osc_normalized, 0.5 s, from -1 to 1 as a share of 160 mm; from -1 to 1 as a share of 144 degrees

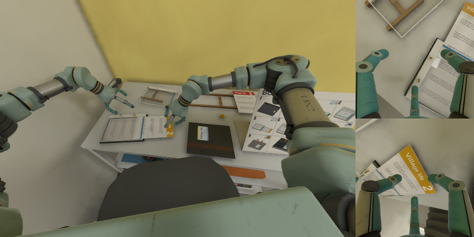R 492 -23 834, 3 45 -89, -90 -38 -22, 64, tips 0 -40 147, 35 20 147, -35 20 147. L 631 226 860, 20 -41 -89, -60 -77 22, 120, tips 0 68 146, 59 -34 147, -59 -34 147. Base. Head -8 51. Camera 102 -10 1339, 62 -9 -78, -14 -99 0

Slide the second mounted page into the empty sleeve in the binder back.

[0.016, 0.097, -0.068, 0.000, 0.000, 0.000, 0.10, 0.000, 0.000, 0.000, 0.000, 0.000, 0.000, 0.000, 0.000, 0.000, -0.016, 0.001, -0.118, 0.000, 0.003, 0.000, -0.68, 0.000, 0.000, 0.000, 0.000, 0.000, 0.000, 0.000, 0.000, 0.000, 0.000, 0.000, 0.000, 0.000, 0.000]
